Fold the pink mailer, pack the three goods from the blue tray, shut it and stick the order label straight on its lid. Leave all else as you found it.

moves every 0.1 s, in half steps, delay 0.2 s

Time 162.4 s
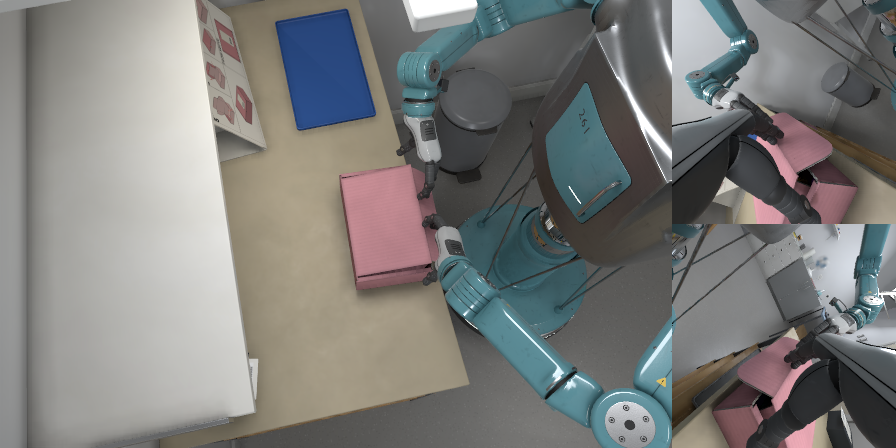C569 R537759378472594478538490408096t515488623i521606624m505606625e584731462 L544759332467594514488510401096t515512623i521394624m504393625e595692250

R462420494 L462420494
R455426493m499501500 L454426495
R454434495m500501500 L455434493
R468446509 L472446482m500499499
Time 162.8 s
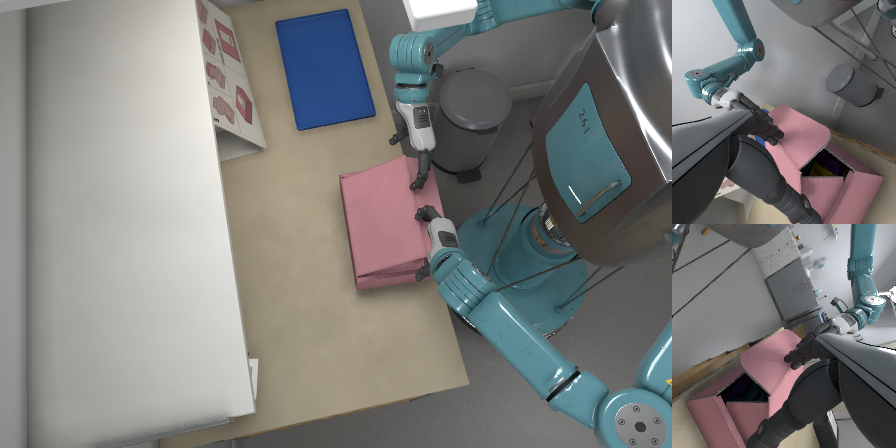C569 R531743377472593478538490408096t515488623i521606624m504605625e576727460 L537743331467594513488510401096t515513623i521394624m504395626e594686249

R484460524 L492460473
R497478520 L503478480m500499500
L503492492
R500500502
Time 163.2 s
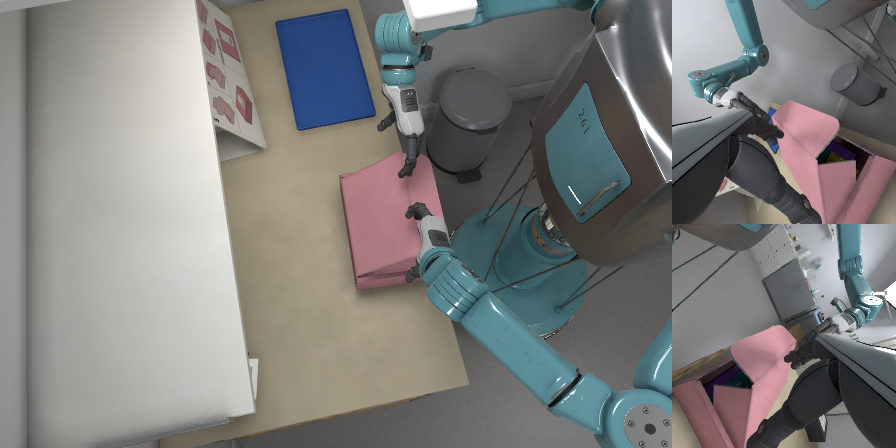C569 R525733380472593478538490408096t515488623i521606624m504606625e568722458 L532733327467594513488510401096t515513623i521394624m504394625e593681249

hold
hold
R502490516497522491500t500505501i500495501m500494500 L497510491514482502500
R502478529494542483500t500511501i500489501m500488500 L493522481528464502500
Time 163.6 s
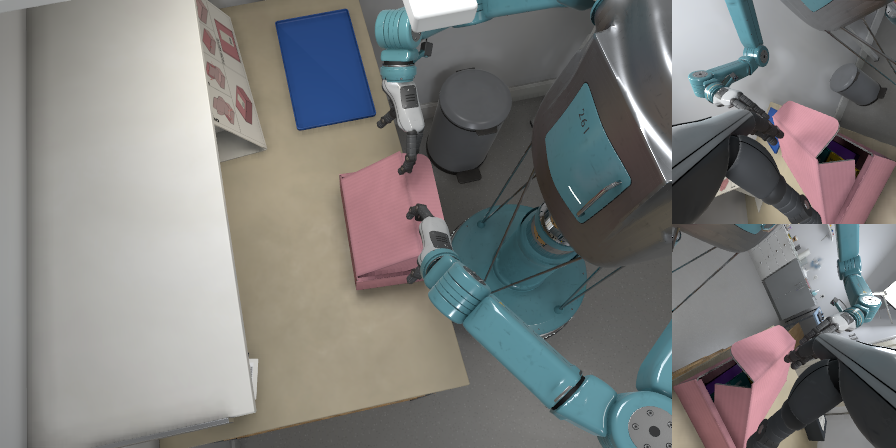C569 R525733380472593478538490408096t515488623i521606624m504606625e568721459 L532733327467594513488510401096t515512623i521394624m504394626e593681248

R511480508493552479500t500512501i500488501m500488500e525514512 L493526477534458503500
R520492475493552481500t500513500i500488500m500488500 L493526477536458503500
R523502455493552481500t500504500i500498500m500498500 L491526476538458502500
R521506453493552481500t500515501i500491501m500494500 L492526474539460498500
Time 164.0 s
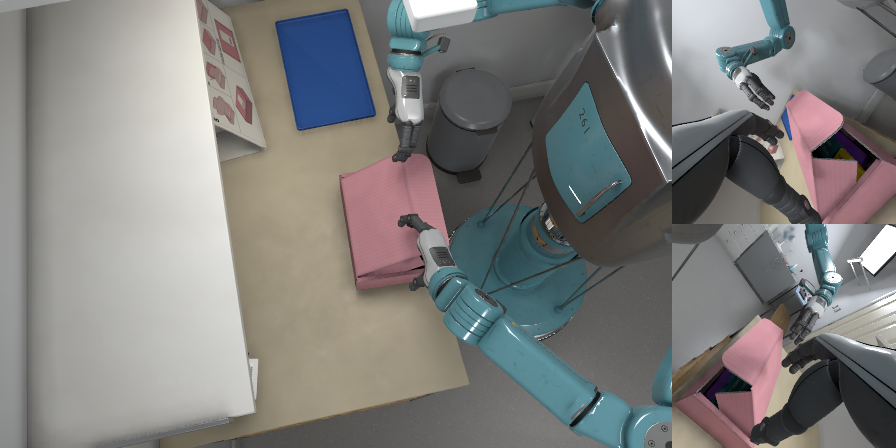C569 R527730383477596482509483402081t515499624i521594625m504595625e571722462 L531737324462590522511528405096t515512623i521394624m504394626e601685244

R519508452492554483500t500503500i500497500 L492526474539462496500
R519506454494554483500t500512500i500493500 L492528474539462494500
R519504456494554483500t500497499i500502499 L492528474538462491500
R516504458492554485500i500501500 L494526473538462487500
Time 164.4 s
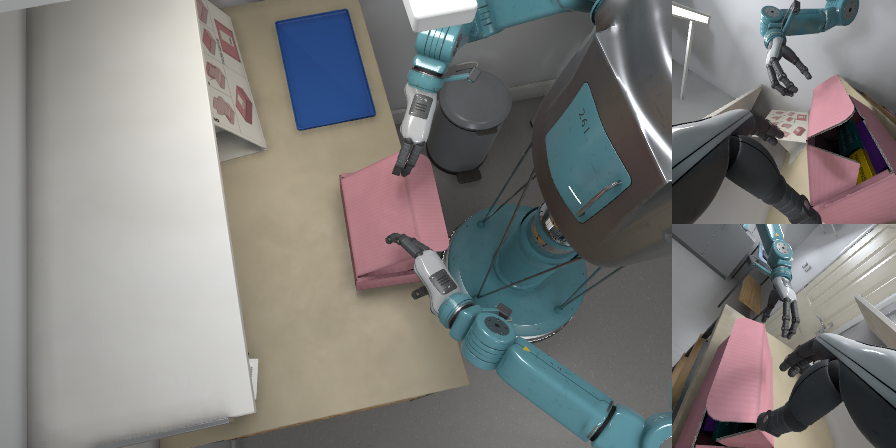C569 R532731373483597485469480407064t515509625i521587626m504588625e574728455 L529742319455582535537553424096t515512623i521394624m504394626e611695242

R514504460492554487500t500495500 L492526473537464481500
R514504462494554487500 L492528473536466477500
R512506461494554487500 L491528478532466472500
R510510463492556487500e512518431 L492530485527466468500
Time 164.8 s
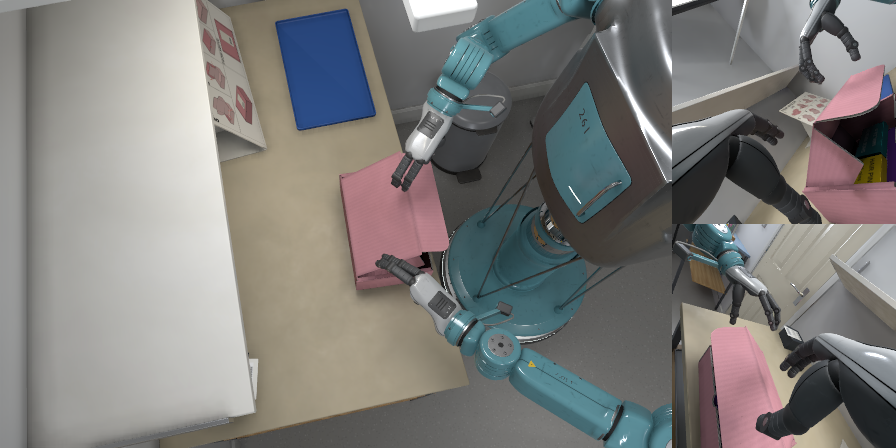C569 R535732364489598485434481427066t515507624i521588626m504588625e576735443 L527747314454577544561564453096t515512623i521394624m504394626e621707244

R504516470492556489500e501506452 L492528499522468463500
R500522476494554489500e488496470 L493526509518470458500
R492528483492554489500e485490480 L493520517511470455500
R489528490492550489500e495496479 L496516524505470454500
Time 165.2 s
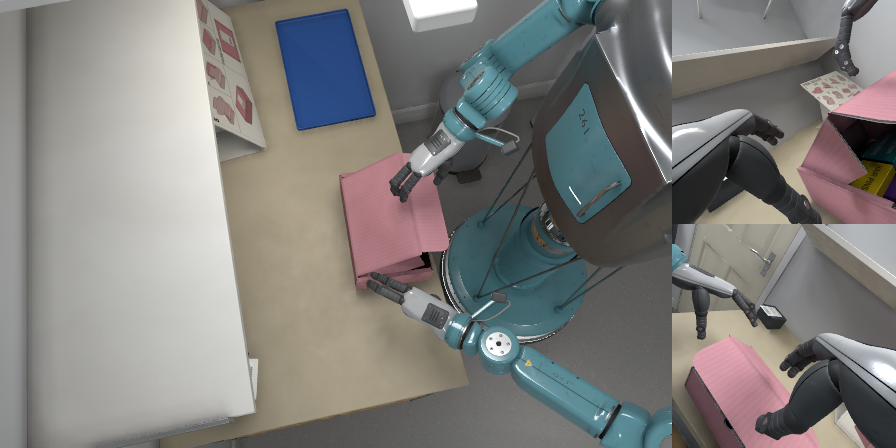C569 R537735357492598484408486464066t515506625i521588626m504588625e578738428 L526754312463579549586549485096t515512623i521394624m504394626e616703243

R492520497495532493500e502502484 L498514524499470453500
R496508499498512498500 L500512526495472453500
L500510528491472452500
L500508526488472456500
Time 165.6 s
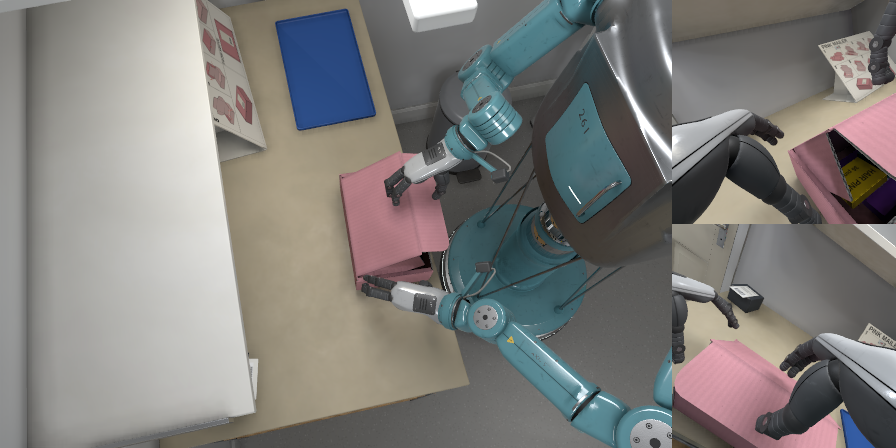C569 R536739355493598482401490488066t515506625i521588626m504588625e577737425 L526757316478587545597523504096t515512623i521394624m504394626e604692244

L502504516490482472500
L503502507
L502502500
hold
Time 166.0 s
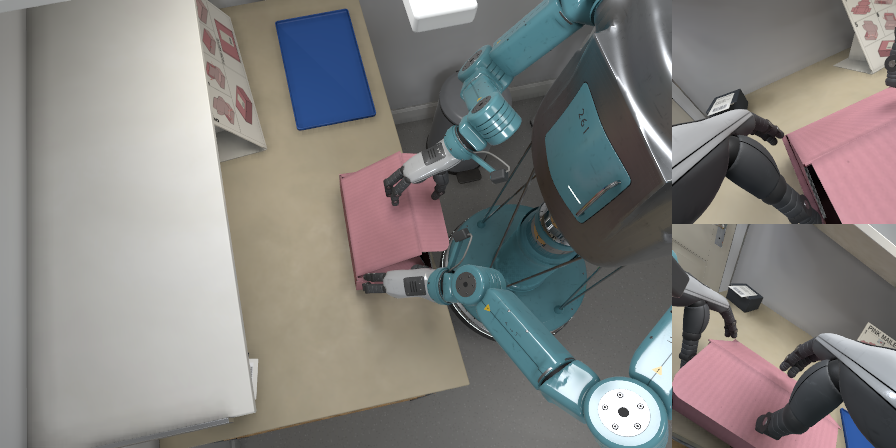C569 R535739355493598482401490488066t515506625i521588626m504588625e577737425 L526758321494593537598499518096t515512623i521394624m504394626e591684251

R500500500
hold
hold
L500508502
L502516502
